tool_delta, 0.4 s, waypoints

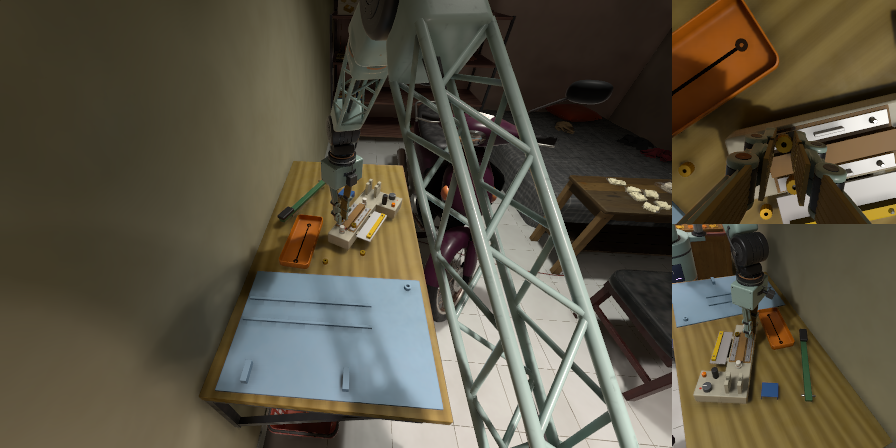R 19 666 776, 0 100 0, 78 0 63, 20. Camera 760, 0 68 74, 100 0 0

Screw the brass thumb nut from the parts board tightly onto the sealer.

R500500501500500578480
